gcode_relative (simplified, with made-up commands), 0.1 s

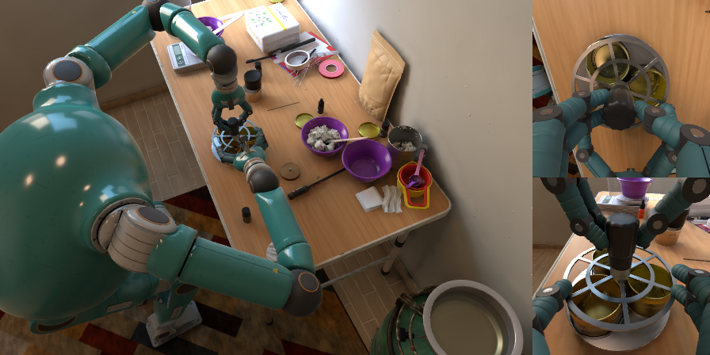R 448 50 64, 16 91 -37, 99 -14 9, 104, tips 0 -61 146, 12 60 147, -12 60 146. L 455 86 107, 0 0 -100, 95 -31 0, 22, tips 0 20 145, 12 -19 146, -12 -20 146. Base. Camera 163 -665 1030, 25 49 -84, 85 -52 -5

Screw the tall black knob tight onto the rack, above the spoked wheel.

T1 G91 G1 X0.0 Y0.0 Z0.0 A0.0 B0.0 C0.0 S104.0
T1 M100 (middle) 0.0 -0.7 1.0
T2 G91 G1 X0.0 Y-0.3 Z-0.2 A0.0 B0.0 C-12.0 S7.0
